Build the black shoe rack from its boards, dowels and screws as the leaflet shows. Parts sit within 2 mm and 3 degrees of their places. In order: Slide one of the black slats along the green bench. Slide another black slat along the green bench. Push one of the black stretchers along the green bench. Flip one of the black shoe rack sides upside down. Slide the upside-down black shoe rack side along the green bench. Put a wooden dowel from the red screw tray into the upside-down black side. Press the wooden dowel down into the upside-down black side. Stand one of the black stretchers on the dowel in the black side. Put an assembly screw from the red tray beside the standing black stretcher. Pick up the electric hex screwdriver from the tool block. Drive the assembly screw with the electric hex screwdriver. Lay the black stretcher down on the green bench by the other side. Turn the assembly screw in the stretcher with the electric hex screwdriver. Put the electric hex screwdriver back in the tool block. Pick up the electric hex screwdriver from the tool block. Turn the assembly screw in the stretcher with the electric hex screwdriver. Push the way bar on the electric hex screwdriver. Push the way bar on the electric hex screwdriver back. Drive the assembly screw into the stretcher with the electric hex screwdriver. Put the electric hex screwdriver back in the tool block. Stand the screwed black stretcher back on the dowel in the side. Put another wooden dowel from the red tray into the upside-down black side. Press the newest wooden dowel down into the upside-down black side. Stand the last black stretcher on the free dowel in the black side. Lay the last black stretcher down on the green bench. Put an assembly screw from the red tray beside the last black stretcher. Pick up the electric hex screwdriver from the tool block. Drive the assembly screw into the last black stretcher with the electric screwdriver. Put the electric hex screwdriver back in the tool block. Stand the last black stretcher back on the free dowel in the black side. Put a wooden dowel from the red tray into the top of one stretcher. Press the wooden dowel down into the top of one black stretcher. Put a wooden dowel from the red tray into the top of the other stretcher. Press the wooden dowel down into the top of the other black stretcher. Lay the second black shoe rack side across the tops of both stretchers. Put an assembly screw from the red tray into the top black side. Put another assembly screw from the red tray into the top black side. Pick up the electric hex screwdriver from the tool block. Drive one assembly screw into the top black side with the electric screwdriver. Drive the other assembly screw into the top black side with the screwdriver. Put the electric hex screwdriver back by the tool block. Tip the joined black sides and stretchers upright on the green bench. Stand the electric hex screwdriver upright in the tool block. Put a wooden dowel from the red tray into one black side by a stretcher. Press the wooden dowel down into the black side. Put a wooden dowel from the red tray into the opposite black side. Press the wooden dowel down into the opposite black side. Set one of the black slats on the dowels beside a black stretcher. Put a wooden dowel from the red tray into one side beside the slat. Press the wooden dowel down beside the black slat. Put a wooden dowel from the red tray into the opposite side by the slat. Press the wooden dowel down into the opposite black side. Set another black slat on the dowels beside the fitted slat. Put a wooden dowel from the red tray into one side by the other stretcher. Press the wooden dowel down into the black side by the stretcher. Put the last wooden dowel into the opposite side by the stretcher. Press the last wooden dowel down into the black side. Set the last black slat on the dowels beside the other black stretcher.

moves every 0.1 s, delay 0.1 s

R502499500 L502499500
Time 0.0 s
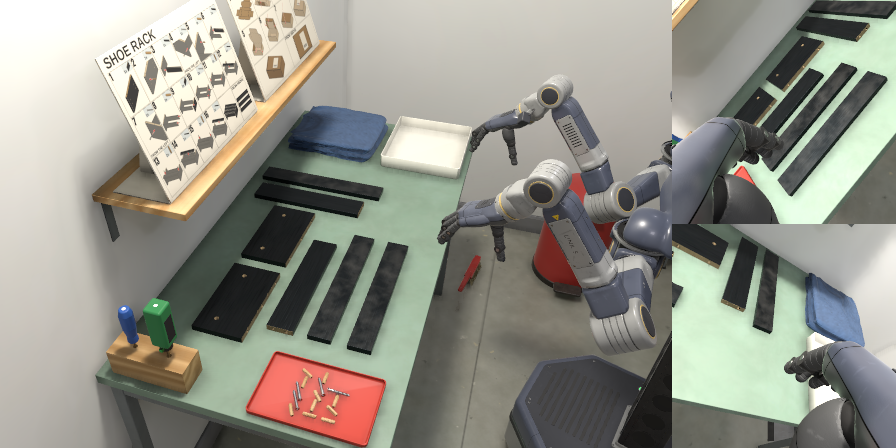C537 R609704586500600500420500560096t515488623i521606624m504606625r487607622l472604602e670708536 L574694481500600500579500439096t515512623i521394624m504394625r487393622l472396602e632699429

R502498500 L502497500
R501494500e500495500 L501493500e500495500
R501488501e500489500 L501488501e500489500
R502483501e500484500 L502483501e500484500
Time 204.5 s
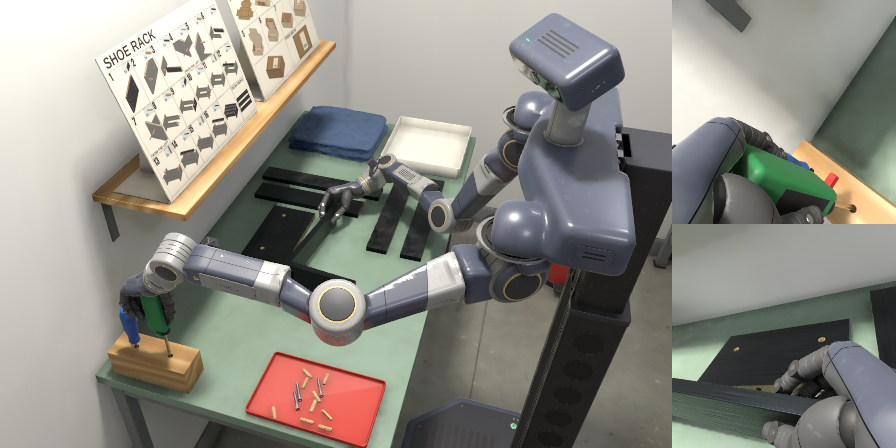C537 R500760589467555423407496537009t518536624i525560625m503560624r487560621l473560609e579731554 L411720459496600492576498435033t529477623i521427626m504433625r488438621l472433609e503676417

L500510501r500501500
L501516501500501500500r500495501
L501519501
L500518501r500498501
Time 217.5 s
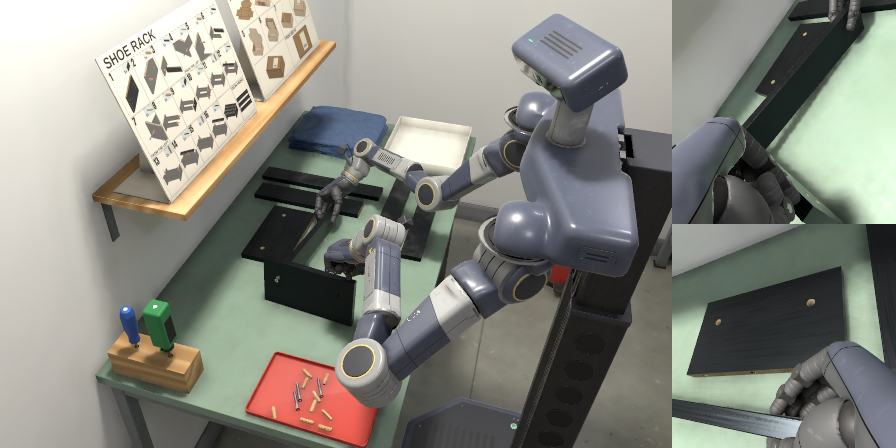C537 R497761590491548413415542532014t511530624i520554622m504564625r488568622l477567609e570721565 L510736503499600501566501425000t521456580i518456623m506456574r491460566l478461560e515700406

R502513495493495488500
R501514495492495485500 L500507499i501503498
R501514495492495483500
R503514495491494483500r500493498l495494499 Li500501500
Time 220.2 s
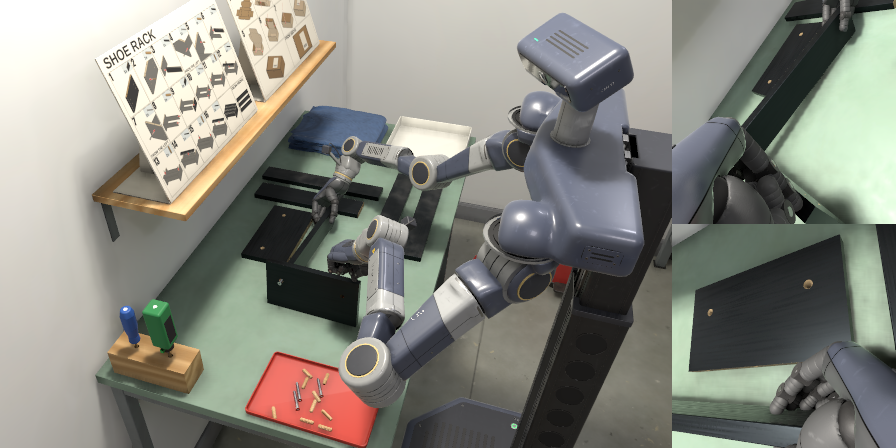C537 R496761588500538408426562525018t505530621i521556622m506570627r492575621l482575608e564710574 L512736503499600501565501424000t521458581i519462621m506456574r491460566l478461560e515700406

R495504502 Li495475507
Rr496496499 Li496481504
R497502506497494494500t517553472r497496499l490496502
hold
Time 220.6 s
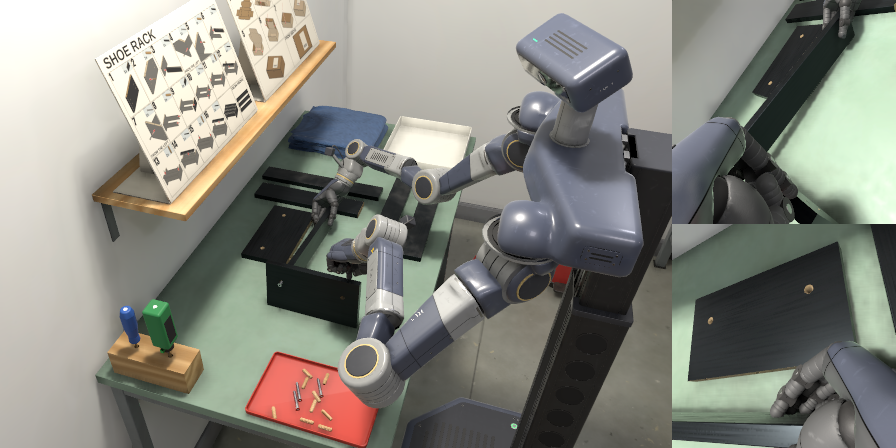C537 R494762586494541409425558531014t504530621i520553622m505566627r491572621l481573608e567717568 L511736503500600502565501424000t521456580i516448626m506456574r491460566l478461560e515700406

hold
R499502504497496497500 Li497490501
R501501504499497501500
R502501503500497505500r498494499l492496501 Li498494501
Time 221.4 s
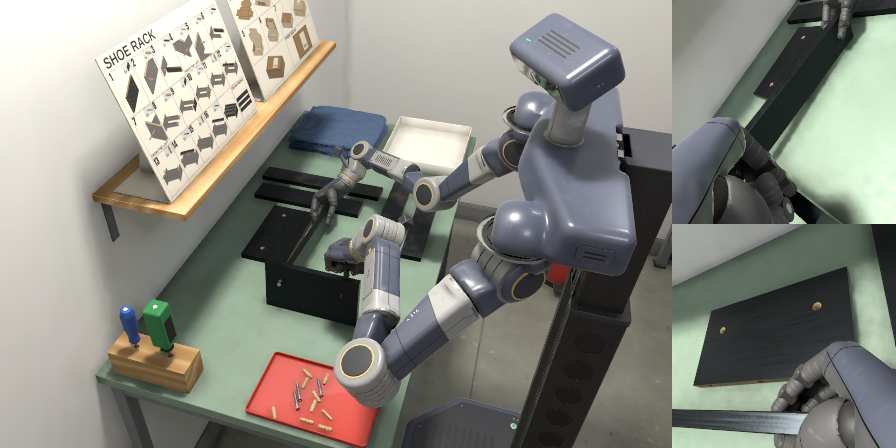C537 R494761588487544411415542533011t506535623i519557623m504566627r488572621l477574609e569721564 L510736503500600502565502424000t521456580i516446626m506456574r491460566l478461560e515700406

R502496502504502513500t514547471i502476488m501480491l499496500 Li498496501
R501496502504502513500 Li499497500
R501496502504502511500t511545472i500473486r501493498l501497500 Li499499500
R501497502503501507500 Li500502499
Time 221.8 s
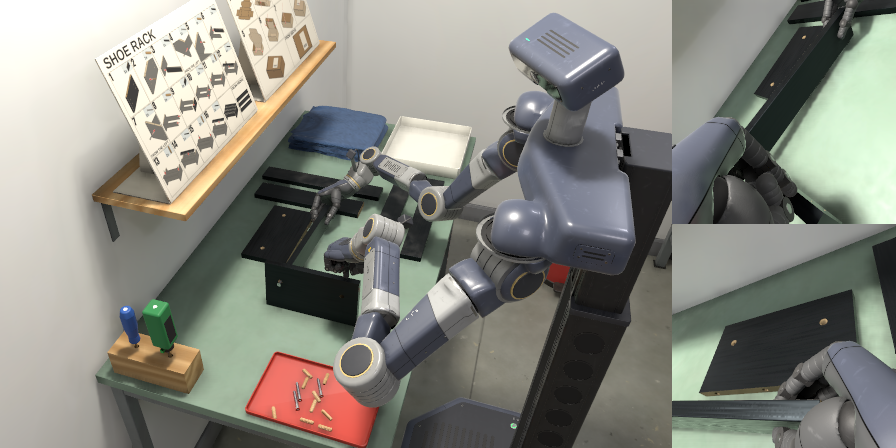C537 R494760588477546414409522536010t509537623i519560624m504565627r488570621l476571609e573726559 L510735503499600502565502424000t521456580i516446626m506456574r491460566l478461560e515700406

R500498502501501503500t509545472i500472485l502500500 Li499501500
Li500501499
Rt508545472r500496499l501502500 Li500502499
Rl495502500
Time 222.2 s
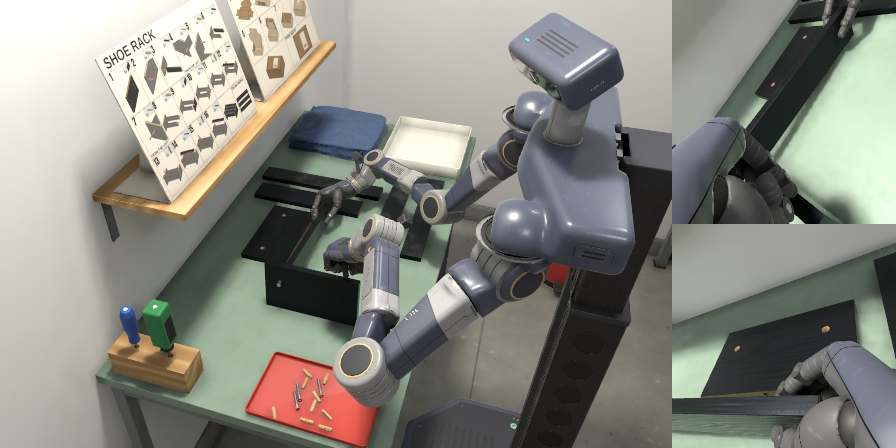C537 R494760588474546415409517537009t510538623i521560625m504564627r489568621l478571609e574727558 L510735503499600502565502424000t521456580i516447626m506456574r491460566l478461560e515700406

Li500503499
Li500505499
R500499502t507545472m500482492l499498500 L503502498i501506498
L503496498i501508497
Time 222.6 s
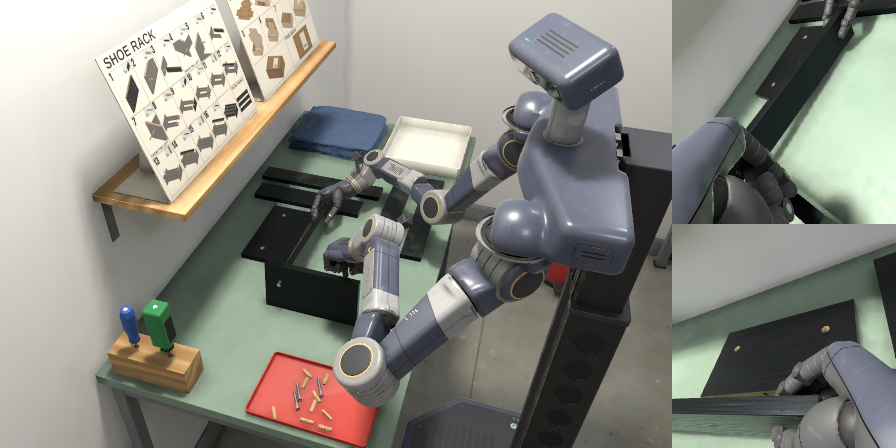C537 R494760588474546415409517537009t510538623i521560625m505564627r488568621l473573609e574727558 L510735504499600502565502424000t521456580i516447626m506456574r491460566l478461560e515700406

R500500502 L501486500500500500500i501508497
R500501501t506544472i499471484m501481491l501497500 L500476501i500501500
R501502500 L501474501i500498501e490485505
R501502500 L501476501501501501500
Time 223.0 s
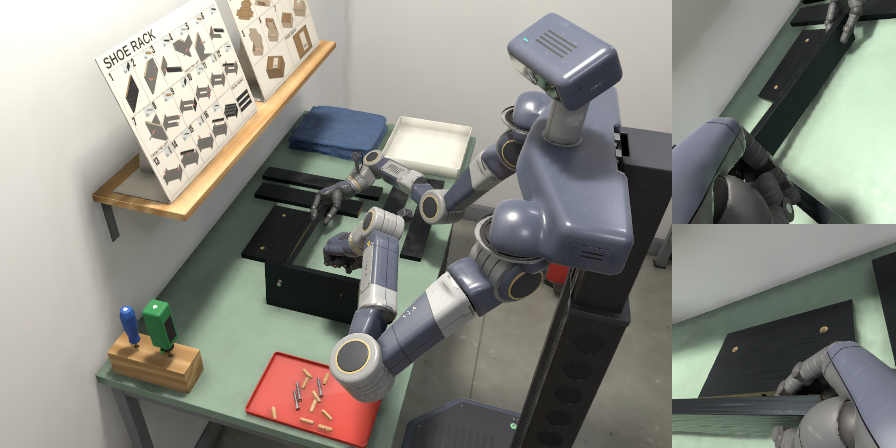C537 R494760588474546415409517537009t509538622i521560625m503565627r488569621l473572609e574727558 L510730503500600501566501425000t521456580i518455623m506456574r491460566l478461560e513697407

L501481501i500498501
R501502499t505544472r501495499 L500486500
L500492500
Li500501500
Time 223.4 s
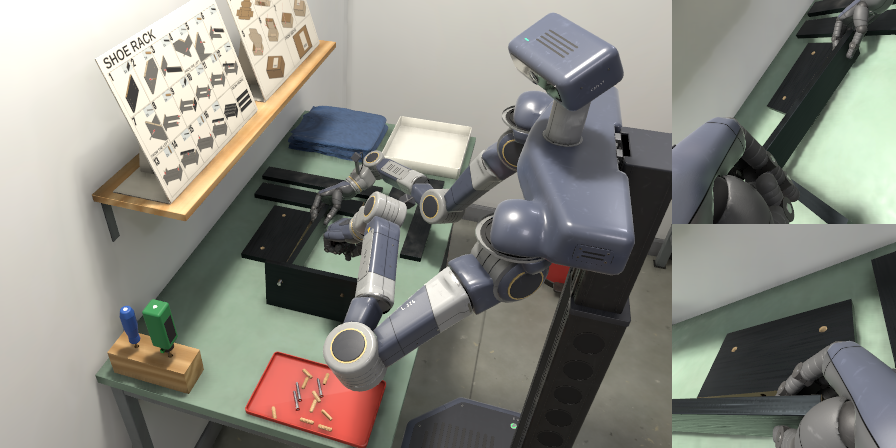C537 R494761588474546415409516537009t508538622i520560625m504565627r488568621l473571609e574726559 L510721504499600502565503424000t521456580i518452625m506456574r491460566l478461560e510693409

hold
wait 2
Ri500470483l500498500 L501500500
L502500500
hold
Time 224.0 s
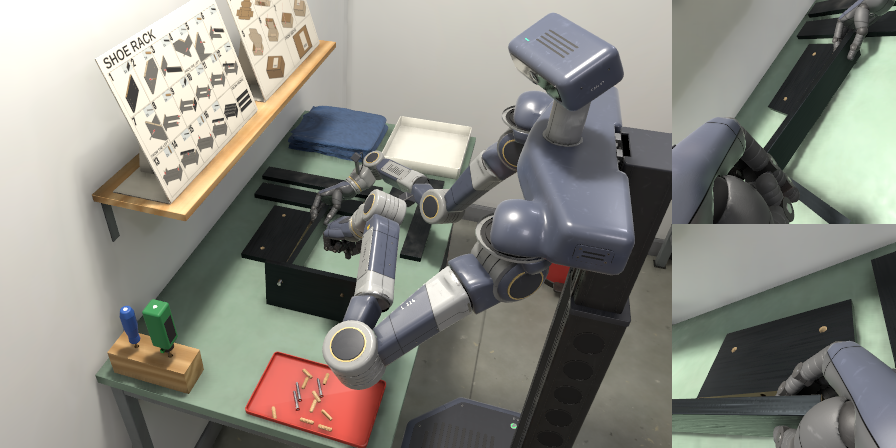C537 R494761588473546415409516537009t508538622i520560625m504564627r489568621l473571609e574726558 L510721504499600502565502424000t521456580i518453624m506456574r491460566l478461560e510692409

hold
Li500499500
Lt500499505i499493502m500500502
Lt498505525i498476505m499498518r499502509l501501503
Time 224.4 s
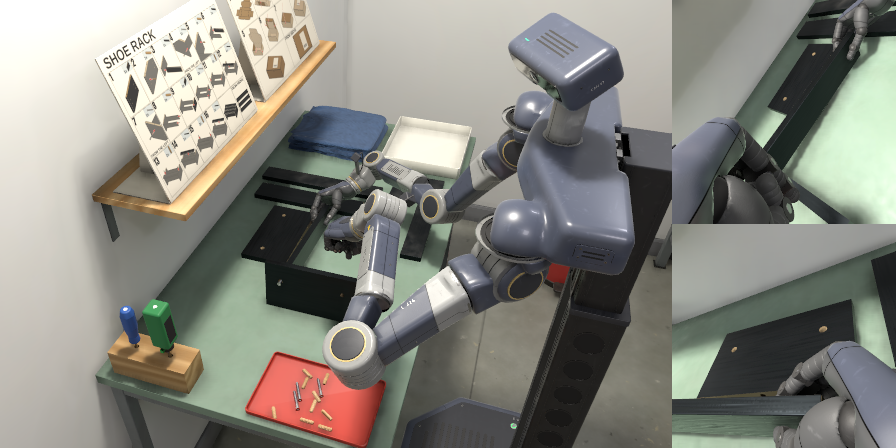C537 R494761588473546415409516537009t508538622i520560624m504564627r489568621l473571609e574726558 L510721504499600502565502424000t521456580i518453624m506456574r491460566l478461560e510692409

Lt496527542i499460504m498479540r499497531l501503520
Lt495551536i502455499m498456545r497466552l497482544
Lt496548519i505463495m499446532r495439545l494446542
Lt498533502m500457512r495442523l492436522
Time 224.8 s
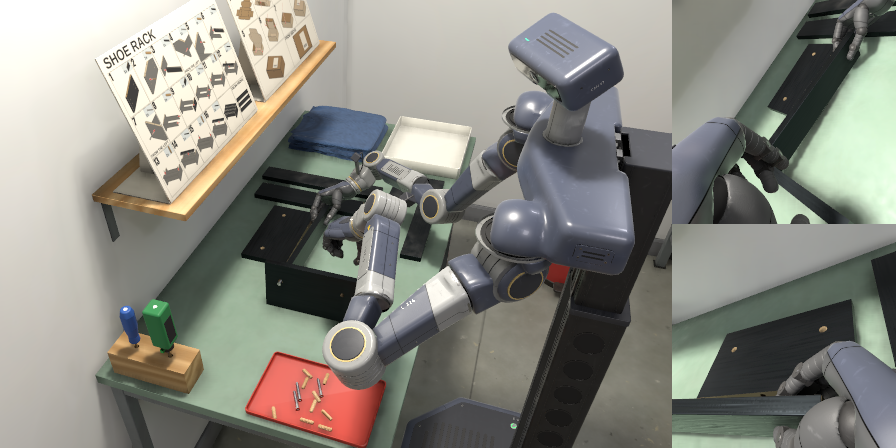C537 R494761588473546415409516537009t508538622i520560624m504564627r489568621l473571609e574726558 L510721504499600502565502424057t516490624i517409628m504428620r487445612l477457595e510692409

Lm500476501r502468504l497457501
Lm500490499r502485498l500483494
Ll501492496
Ri500469482m501482492l501497500
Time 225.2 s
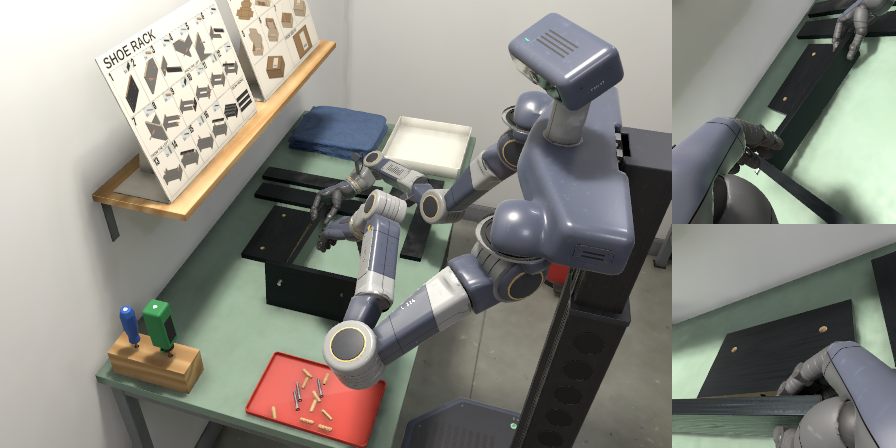C537 R494761588473546415409516537009t508538622i520560624m504564627r489568621l473571609e574726558 L510721504499600502565502424096t515512623i521394624m504394625r487396623l472402605e510692409

hold
hold
hold
hold
hold
hold
hold
Rr501496500l500498500
hold
hold
hold
hold
hold
hold
hold
hold
Ri500469481m501483493r500495499
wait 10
R501499500
hold
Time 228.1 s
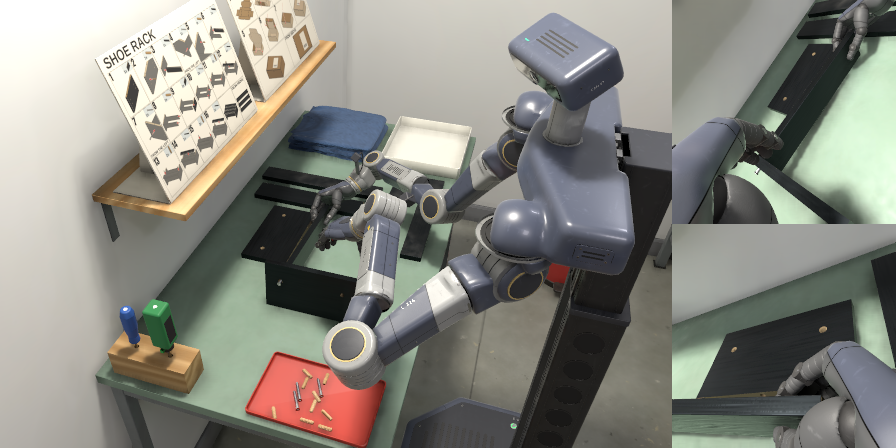C537 R494761588473546415409516538009t508538622i520560624m504564627r489568622l473571610e574726558 L510721504499600502565502424096t515512623i521394624m504394625r487393622l472396603e510692409

hold
hold
R501499500500500500500
hold
hold
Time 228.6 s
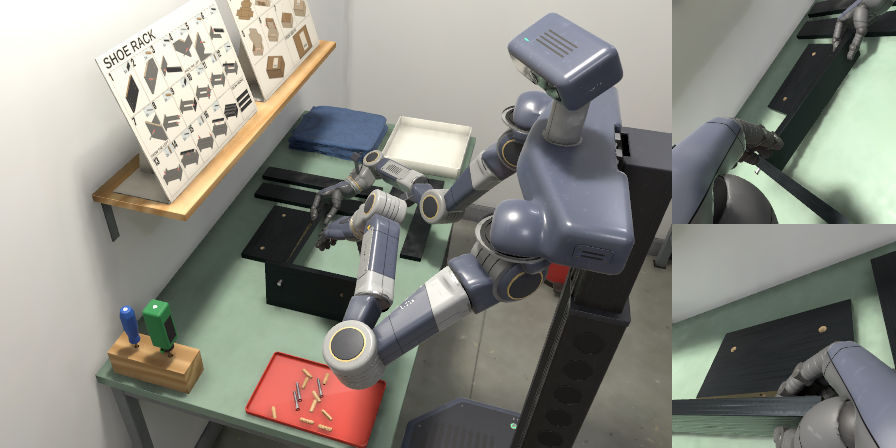C537 R494761588474546415409517538009t508538622i520560624m504564627r489568622l473571610e574726558 L510721504499600502565502424096t515512623i521394624m504394625r487393622l472396603e510692409

hold
Rt506543474i500471484m501484493l501498499 L501498500t500497501i500502501m500501500r500501500l500501501
Rt500523490i500485493m501492497r500498499l501499500 L499489499t500487501i500514501m500509500r500509500l500507504
Rt500499500i500501500m499500500r500501500l500501500 L497477498500499500500t500489501i500516501m500512500r500512500l500509505
Rt500498500i500502500m500502500r500502500l500502500 L494465497t500488500i500513500m500512500r500511499l500508504
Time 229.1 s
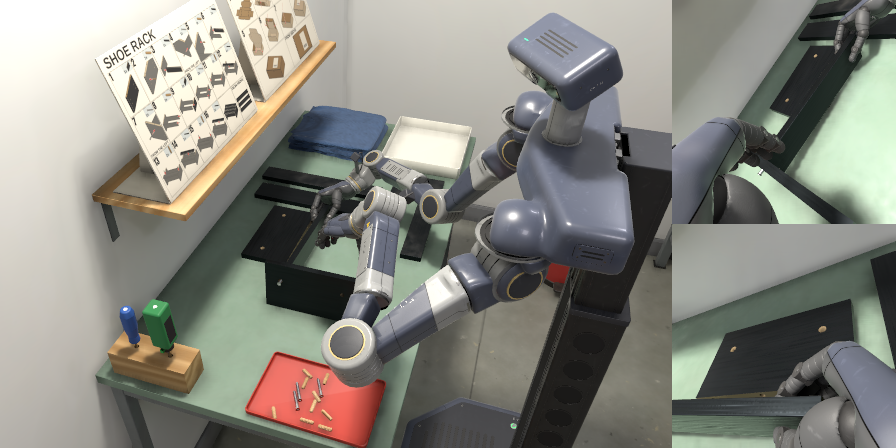C537 R494761588474546415409517538010t508537623i520560624m504565628r489568622l473571609e574726558 L509717504499600502565503424088t515504625i521403626m504399625r487399622l472400605e510691409

Rt500498500i500502500m500503500r500503500l500503500 L492456496500499500500t500490500m500512500r500511500l501510503e490473505
Rt500497500i500503500m500504500r500504500l500504500 L492451496500499500500t500495500i500505500m500505500r500504500l501505502e490469506
Rt502490501i500509501m500507499r500508500l500508500 L492449495500499500500t500495500m500505500r500505500l500504501e491470505
Rt505483501i500514501m500510498r499511500l499511500 L491448495500498500500t500494500m500501500r500504500e492470506
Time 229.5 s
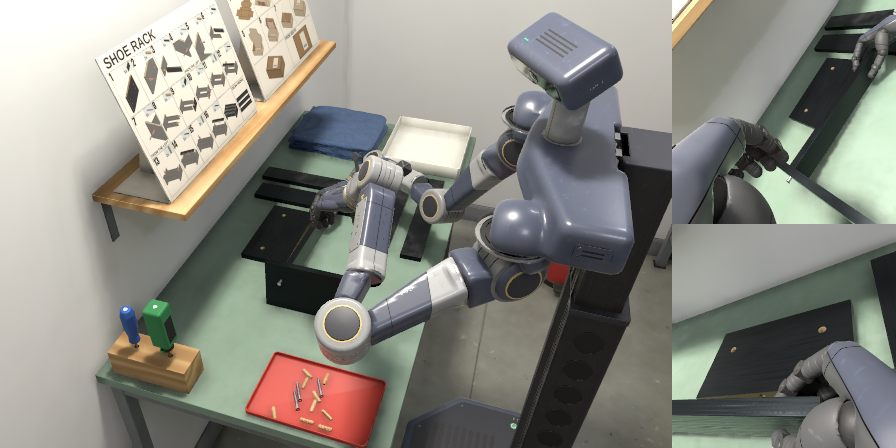C537 R494761588474546415409517537018t508533623i520564624m504569628r489572622l473575609e574726559 L506698502499600502566503425067t515494624i521413625m504411625r487410622l473410609e506681411

R501498499t506487501i501510501m500507498r499507500l500507500 L491448495t501478498i500510500m500506499e494469506
R502491501500499501500m500503499r499501500l500501500 L491449495500499499500t500495500i500504500m500502500e496468507
R504483504r499496500l500496500e498497503 L490450494500498499500t500505500i500498500e498469507
R504474507t501499501l499496500e497495504 L484453492500497500500e500472505
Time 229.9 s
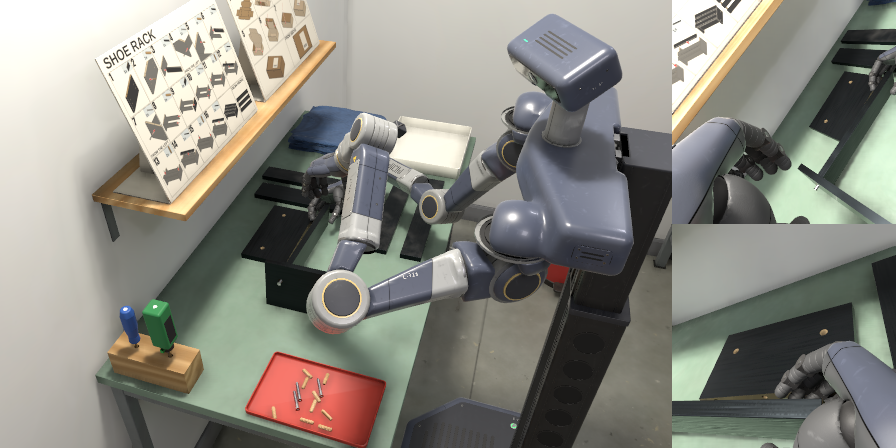C537 R494758589474546415408516537042t514519624i521575626m504576626r488579622l473583610e573727559 L501675500500600502568502427049t515482624i521420625m504415625r487414622l472412609e503667414

R504468507m500499500l500496500 L477459489499496500500e503471495
R502469502502500500500t501500500 L467472484499494500500e507474486
R501473495504499501500 L458485479500493500500e507487484
R498479483508497503500 L454494477500492500500e504500488
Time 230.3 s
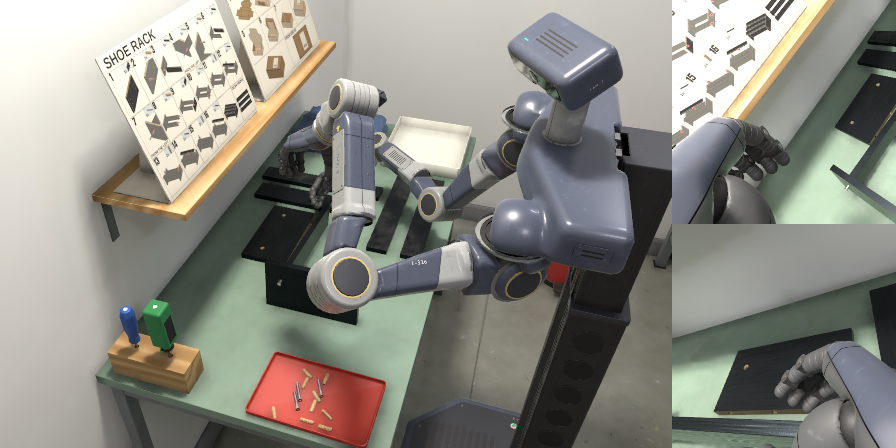C537 R495746591474548416408515537042t514518625i521575626m504575626r488577622l473578610e572725559 L489660495500600501573501432062t515491624i521415625m504414625r487414622l472412609e504654412

R496485474512496504500 L453499477500491500500e502503493
R495487470514496504500 L453501478500491500500e502502494
R495486469514495504500 L453500478500492500500e501500497
R496487468514495504500 L454499478500492500500e500499500
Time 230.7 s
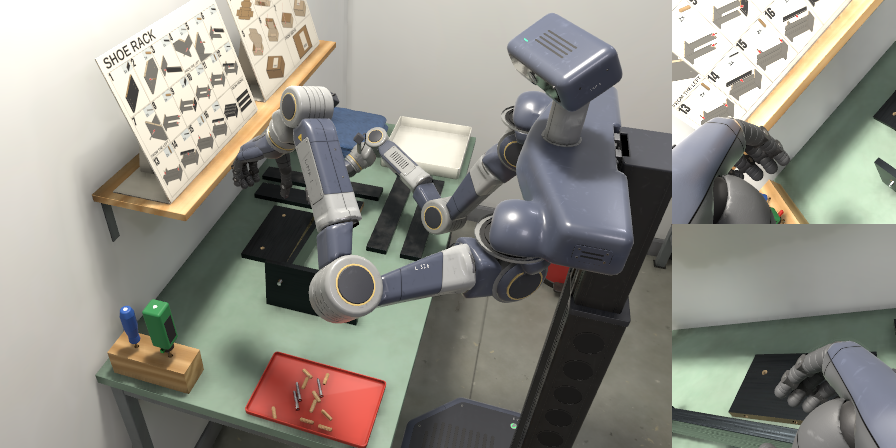C537 R493739580475561425406503534042t515519624i521575626m504575626r488577622l473578610e574729552 L467659485501600501581500442062t515491624i521415625m504414625r487414622l472412609e506654408

R496487469514496504500 L454500479500491500500e500497502
R496487469514496504500 L454500479499491501500e497497509
R496487469514496504500 L454500479499492501500e495499514
R495487469514495504500 L454500479500492500500e496496515
